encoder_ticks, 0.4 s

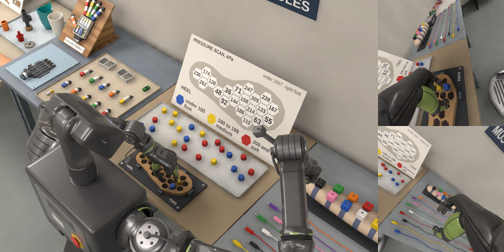R joints 108 72 -78 111 -91 94 -140, 424 -332 359, -18 3 -98, 98 -2 -18, 38, tips 15 21 124, 24 73 125, 6 73 125, -10 40 66, -21 39 59. L joints 43 55 -68 124 57 -51 4, 362 115 53, -1 -1 -100, -49 87 0, 22, tips 15 -23 124, 15 -78 127, 7 -43 74, -10 -41 66, -21 -39 60. Torso joints 466. Base. Camera -285 -708 1373, 48 51 -71, 70 -71 -4
3273,2871,1161,3311,1016,3117,460,38,15,21,124,24,73,125,6,73,125,-10,40,66,-21,39,59,2533,2678,1273,3455,2695,1464,2093,22,15,-23,124,15,-78,127,7,-43,74,-10,-41,66,-21,-39,60,466,0,0,2048

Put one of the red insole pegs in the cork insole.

3273,2872,1161,3312,1016,3117,460,38,15,21,124,23,74,125,6,73,125,-10,40,65,-21,39,59,2564,2617,1306,3362,2665,1422,2178,19,15,-23,124,16,-71,126,6,-43,75,-10,-41,65,-21,-39,60,467,0,0,2048
